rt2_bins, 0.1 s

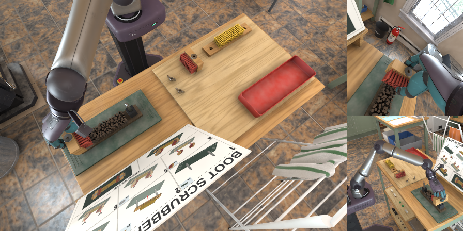R 512 -443 120, 0 -1 -100, 1 -100 1, 52, tips 15 11 124, 24 78 125, 6 78 125, -10 41 57, -22 41 52. Base. Camera 783 -242 660, -26 19 -95, 57 82 1

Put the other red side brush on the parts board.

0 128 128 140 128 128 128 155 128 128 128 128 128 128 128 127 128 128 128 128 128 128 128 128 128 128
